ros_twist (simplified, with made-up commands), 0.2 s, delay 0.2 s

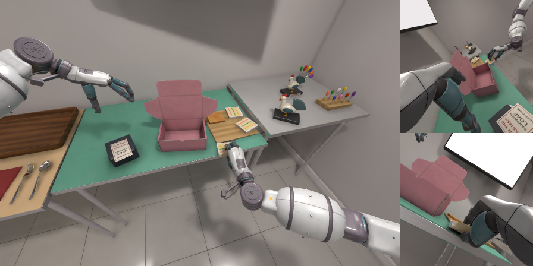R 640 -219 25, 80 -3 -60, 60 -1 80, 11, tips 22 42 153, 30 73 154, 6 74 154. L 775 272 268, 4 -17 -98, -23 96 -18, 119, tips 21 14 152, 30 -130 154, 6 -130 154. Base. Head -8 46. Camera 200 -11 634, 69 -10 -72, -14 -99 0

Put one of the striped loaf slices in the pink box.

right_twist: {linear: {x: 0.008, y: -0.001, z: 0.032}, angular: {x: 0.03, y: 0.22, z: 0.04}}
right_gripper: {position: 0.010}
right_thumb: {thumb_x: 0.000, thumb_y: 0.000, thumb_z: 0.000}
right_index: {index_x: 0.000, index_y: 0.000, index_z: 0.000}
right_middle: {middle_x: 0.000, middle_y: 0.000, middle_z: 0.000}
left_twist: {linear: {x: 0.000, y: 0.000, z: 0.000}, angular: {x: 0.00, y: 0.00, z: 0.00}}
left_gripper: {position: 0.119}
left_thumb: {thumb_x: 0.000, thumb_y: 0.000, thumb_z: 0.000}
left_index: {index_x: 0.000, index_y: 0.000, index_z: 0.000}
left_middle: {middle_x: 0.000, middle_y: 0.000, middle_z: 0.000}
cmd_vel: {linear: {x: 0.000, y: 0.000}, angular: {z: 0.00}}
head: {pan: 0.00, tilt: 0.00}
